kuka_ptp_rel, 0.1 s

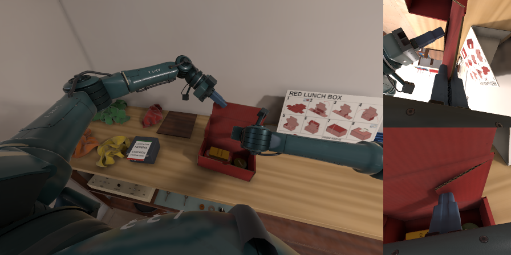R joints 84 25 -99 109 -150 79 -86, 539 -48 965, 76 2 -65, 1 -100 -1, 0. L joints 88 36 -85 74 -46 62 -64, 565 61 1077, 2 -82 -58, 100 1 2, 2. Torso joints 411. Base. Head 20 42. Camera 106 29 1346, 70 25 -67, 34 -94 0

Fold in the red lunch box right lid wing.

R: PTP_REL {A1 -0.12, A2 3.30, A3 0.10, A4 3.73, A5 0.30, A6 -1.58, A7 -0.24}
R: GRIP(0.2)
L: GRIP(0.0)
